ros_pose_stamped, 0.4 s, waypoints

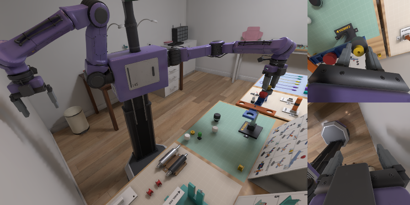R 204 -487 397, 0 0 -100, 0 -100 0, 94. L 495 593 265, 1 -3 -100, 29 96 -3, 39. Base. Camera 850 -295 682, -77 36 -53, 48 87 -10
right_pose: {position: {x: 0.2042, y: -0.4869, z: 0.3971}, orientation: {x: -1.000, y: 0.000, z: 0.000, w: 0.000}}
right_gripper: {position: 0.0940}
left_pose: {position: {x: 0.4952, y: 0.5935, z: 0.2651}, orientation: {x: 0.149, y: 0.989, z: -0.014, w: 0.005}}
left_gripper: {position: 0.0391}
base: {forward: 0.0000, left: 0.0000, turn_left: 0.000}

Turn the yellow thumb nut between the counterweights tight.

right_pose: {position: {x: 0.2042, y: -0.4870, z: 0.3972}, orientation: {x: -1.000, y: 0.000, z: 0.000, w: 0.000}}
left_pose: {position: {x: 0.4951, y: 0.5935, z: 0.2647}, orientation: {x: -0.366, y: 0.930, z: -0.015, w: -0.005}}
